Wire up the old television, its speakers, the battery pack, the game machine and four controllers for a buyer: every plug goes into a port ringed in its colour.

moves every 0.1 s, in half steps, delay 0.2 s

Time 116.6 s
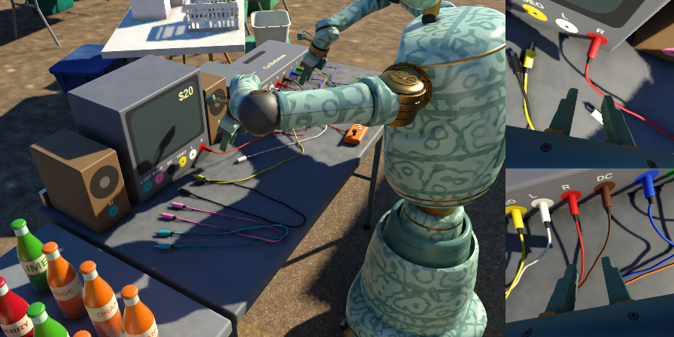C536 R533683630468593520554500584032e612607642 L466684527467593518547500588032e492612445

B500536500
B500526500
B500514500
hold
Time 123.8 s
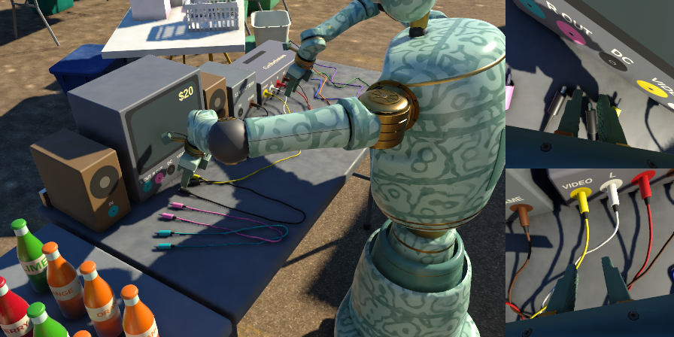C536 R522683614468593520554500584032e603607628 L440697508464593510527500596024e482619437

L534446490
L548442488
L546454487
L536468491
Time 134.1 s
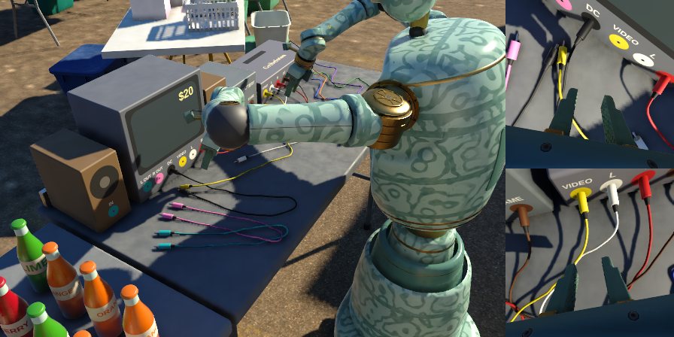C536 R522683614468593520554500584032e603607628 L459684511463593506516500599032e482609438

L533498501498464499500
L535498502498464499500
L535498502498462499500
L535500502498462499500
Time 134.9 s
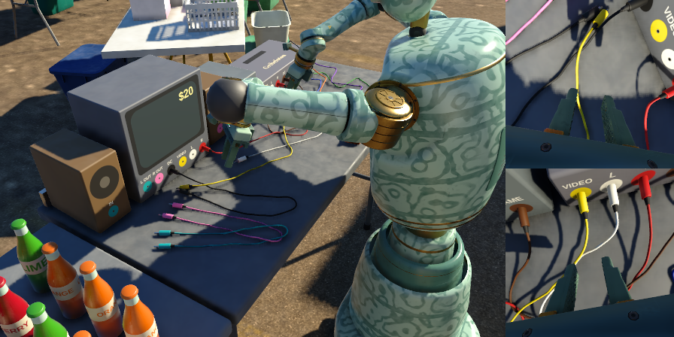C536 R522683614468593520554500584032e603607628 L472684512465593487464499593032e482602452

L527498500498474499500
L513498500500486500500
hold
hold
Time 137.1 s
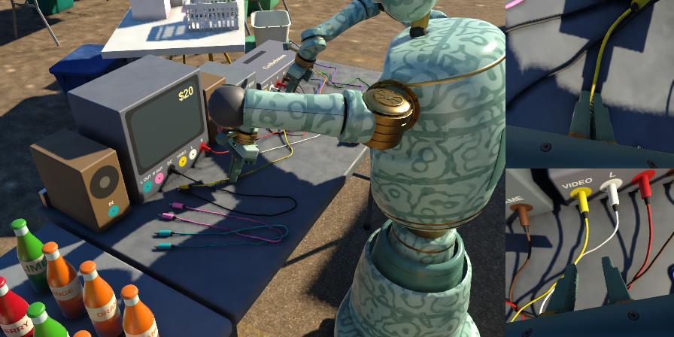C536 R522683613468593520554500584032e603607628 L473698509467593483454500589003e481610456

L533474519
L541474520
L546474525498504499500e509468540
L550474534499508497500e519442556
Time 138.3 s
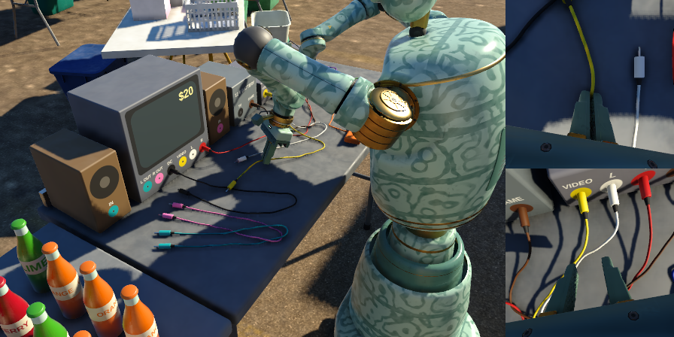C536 R522683614468593520554500584032e603607628 L498697526465593488468500595023e496591490

hold
L500492500
L496472498
L492446498
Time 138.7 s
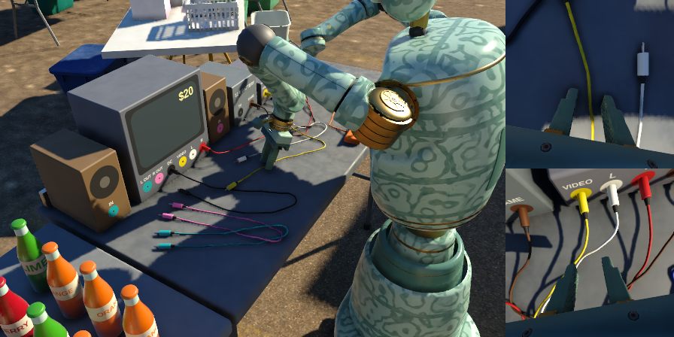C536 R522683614468593520554500584032e603606628 L498697526465593488468500595032e496591490

L490436497
L493444496
L496466498
hold
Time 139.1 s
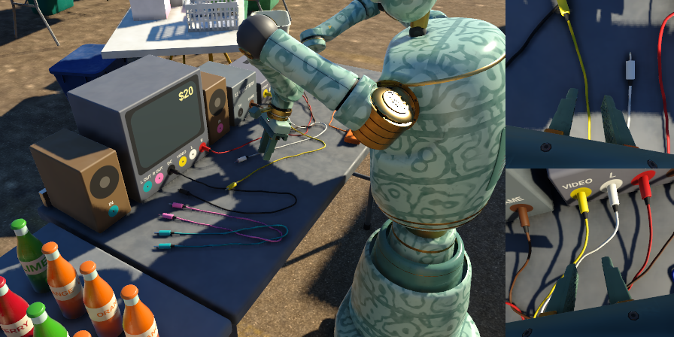C536 R522683614468593520554500584032e603606628 L496686525465593488468500595032e497582485

hold
hold
L480504477502494501497
L460512454502486501495
L445520435500480500500e468516447
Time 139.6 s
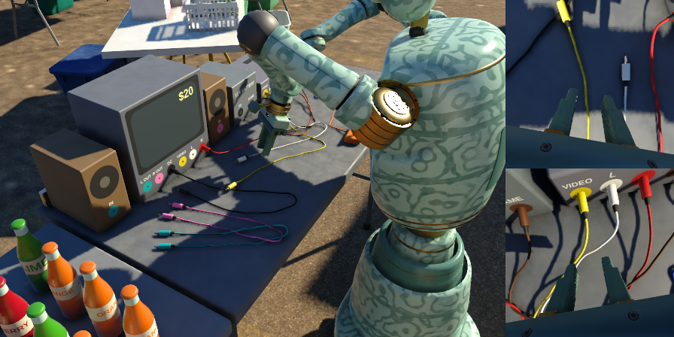C536 R522683614468593520554500584032e603606628 L494685524465593487467500594029e497581483

L440526431498480499500e457534430
L449534446500486500500e454556435
L466542465499492502500e462562455
L480546481e472562475
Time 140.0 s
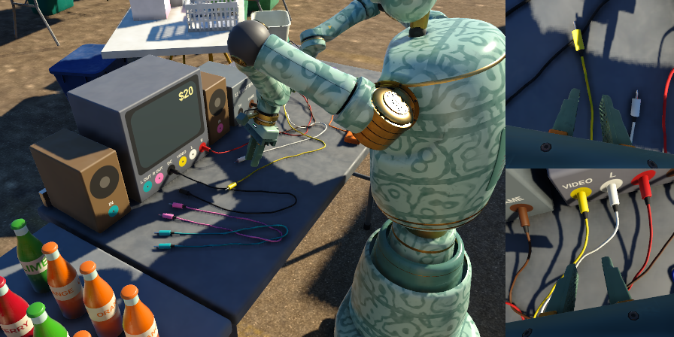C536 R522683614468593520554500584032e603607628 L483690512467593484455500589027e489588470

L487542491e479556483
L493522496e489534490
L500510496e495514496
hold
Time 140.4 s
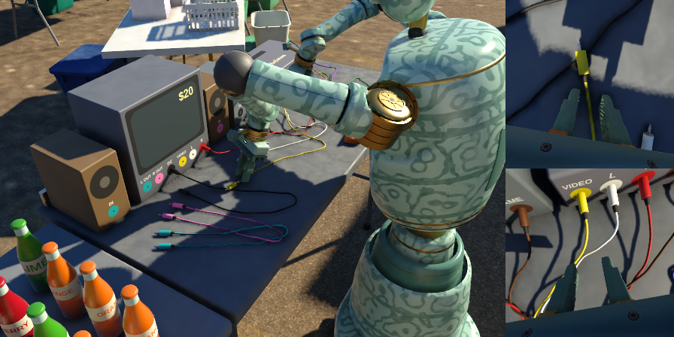C536 R522683614468593520554500584032e603607628 L480698509467593483454500589027e484599466

L501504498500500500474
hold
hold
hold
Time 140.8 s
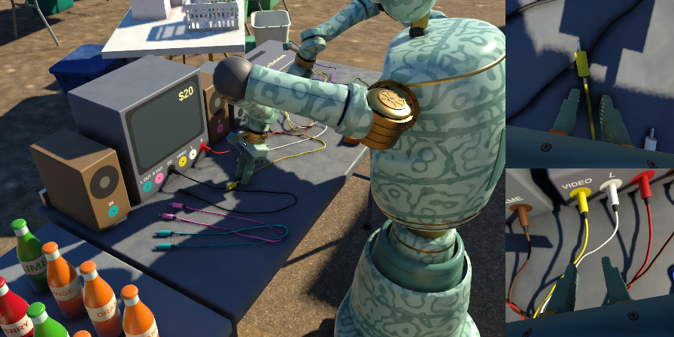C536 R522683613468593520554500584032e603607628 L480698509466593483454500589003e484599466

hold
hold
L497496501500506500500
L496490503500512500500e494506479
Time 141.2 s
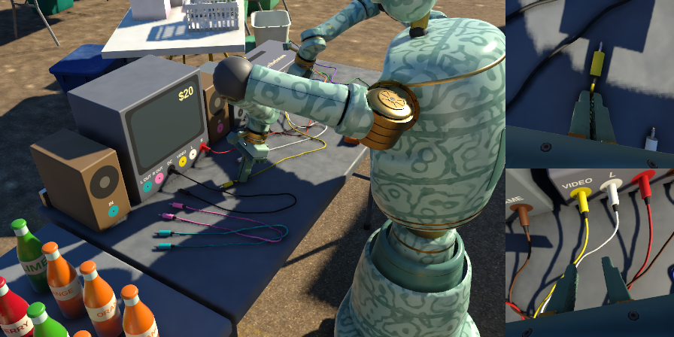C536 R522683613468593520554500584032e603607628 L480698509467593483454500589003e484599466

L498488504502524501500e490520466
L499494502502534501500e489528459
L499500502500538500500e489532454
L498500504500538500500e491534455
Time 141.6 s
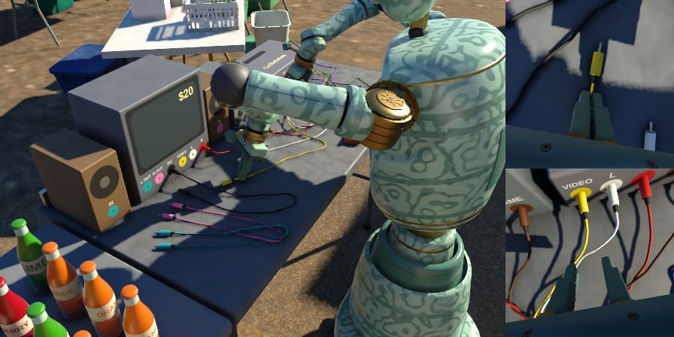C536 R522683614468593520554500584032e603607628 L479697510464593489472500596003e482602460

L499502502502538501500e493536456
L498500504502540501500
L501500503502540501500
L500500504502538501500
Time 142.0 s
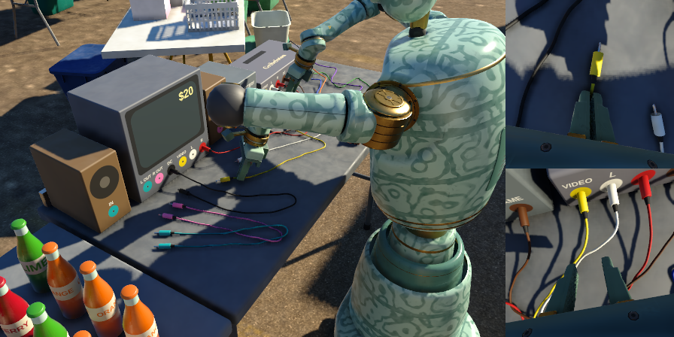C536 R522683614468593520554500584032e603607628 L479697511463593498496500600003e481609451

L500502504500538500500
L501502503500536500529
L502500501502524501500
hold
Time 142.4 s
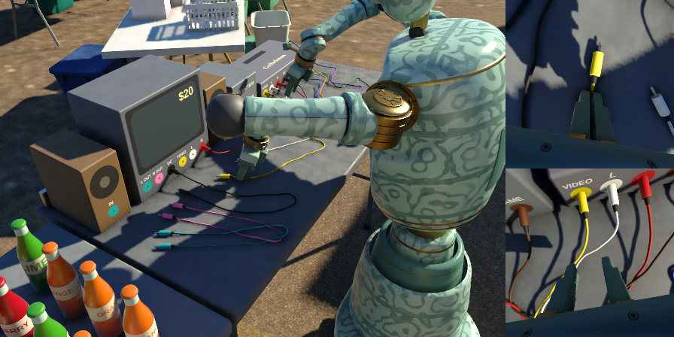C536 R522683614468593520554500584032e603607628 L479698512464593508523500597006e481611446

hold
L500496500
L497472501
L492444503
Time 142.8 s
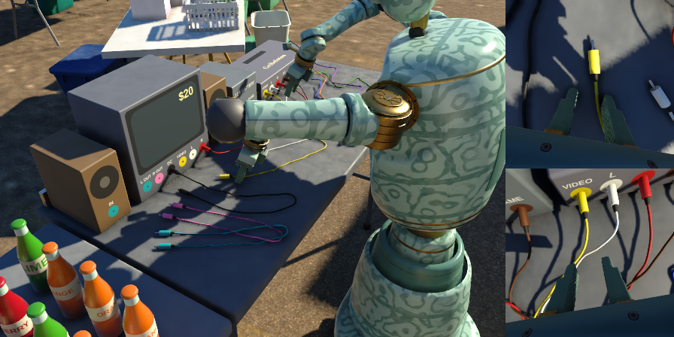C536 R522683614468593520554500584032e603607628 L479697512464593511527500596032e481611444

L492436503
L494444504
L497466501
hold
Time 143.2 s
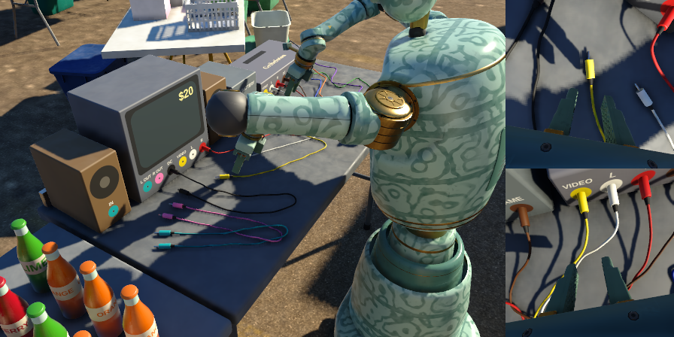C536 R522683614468593520554500584032e603607628 L478686512464593511527500596032e482604442

hold
hold
L500500500
hold
L498500499
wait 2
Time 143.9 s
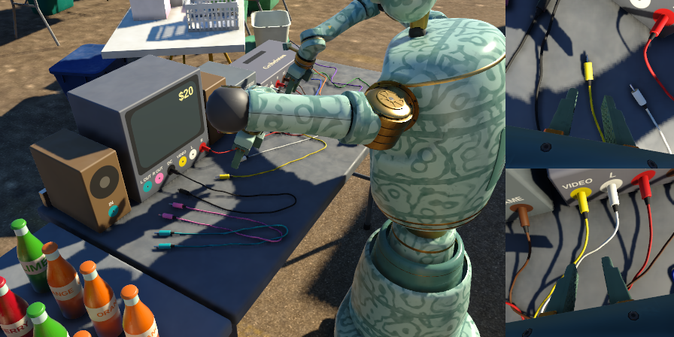C536 R522683614468593520554500584032e603607628 L477685512464593510527500596032e482603442

hold
L493502501500488500497
L485508504498474499495
L482510505498468499500
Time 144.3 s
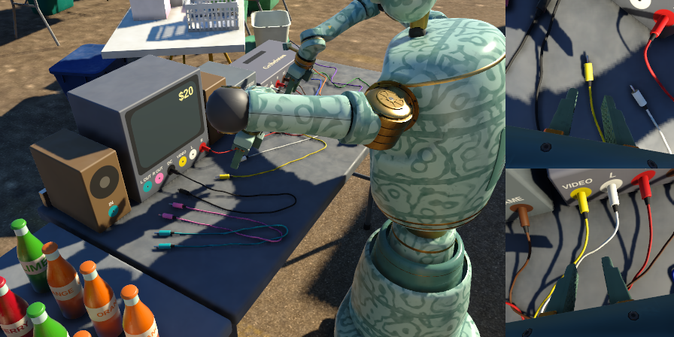C536 R522683613468593520554500584032e603607628 L476685512463593508521500598027e482603442

L485512504500468500500
L486516502500474500500
L484522501500480500500
L482534500
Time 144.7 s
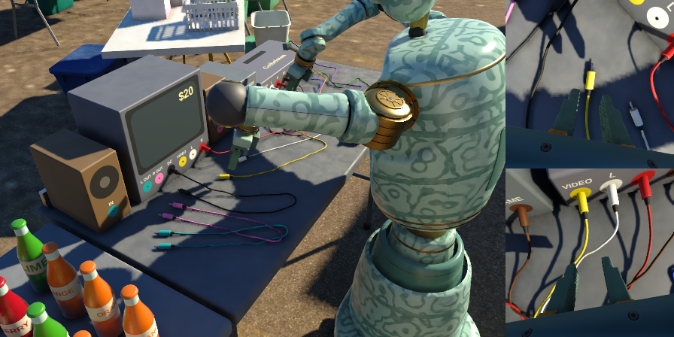C536 R522683614468593520554500584032e603607628 L473688513463593501503500600027e482604448

L484542501
L487542500500500500500
L489536499
L494520499
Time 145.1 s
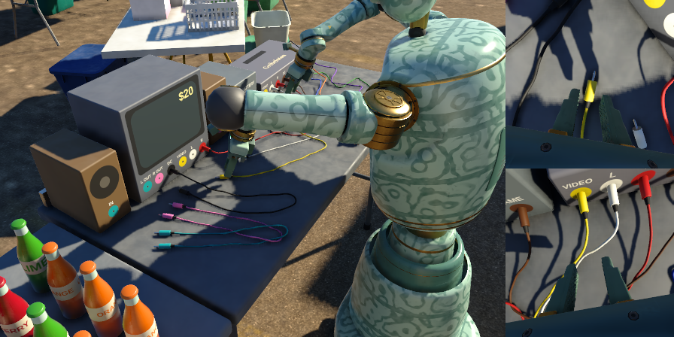C536 R522683614468593520554500584032e603607628 L469696513463593499498500600027e481609451

hold
L500502500
L500502500500500500473
hold
